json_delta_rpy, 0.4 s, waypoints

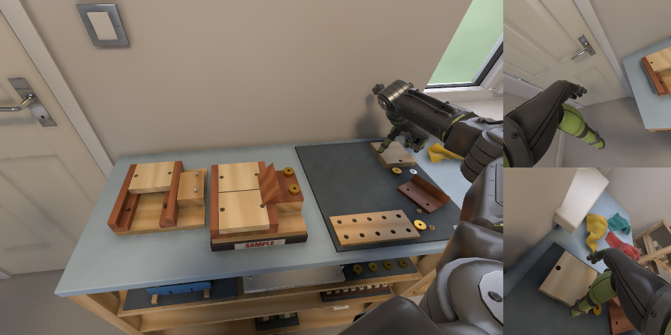R 400 -726 53, -1 -1 -100, -36 -93 2, 96, tips 15 -12 123, 23 106 124, 6 106 126, -10 40 66, -21 39 60. L 479 329 318, 0 0 -100, -100 0 0, 96, tips 15 12 123, 21 -106 124, 4 -106 125, -13 -107 122, -28 -104 102. Base. Camera 95 -38 519, 65 -33 -69, -45 -89 0

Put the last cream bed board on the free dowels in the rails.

{"right": {"position": {"x": 1.1, "y": -0.7, "z": -22.5}, "rotation": {"roll": -0.3, "pitch": 0.3, "yaw": 0.0}, "thumb": {"thumb_x": 0.0, "thumb_y": -0.1, "thumb_z": 0.2}, "index": {"index_x": 0.0, "index_y": 0.3, "index_z": 0.6}, "middle": {"middle_x": 0.0, "middle_y": 0.2, "middle_z": 0.0}, "ring": {"ring_x": 0.0, "ring_y": -0.1, "ring_z": 0.0}, "little": {"little_x": 0.2, "little_y": 0.0, "little_z": 0.0}}, "left": {"position": {"x": 0.0, "y": -0.1, "z": 0.0}, "rotation": {"roll": -0.1, "pitch": 0.0, "yaw": 0.0}, "thumb": {"thumb_x": -0.4, "thumb_y": -0.6, "thumb_z": 0.1}}}
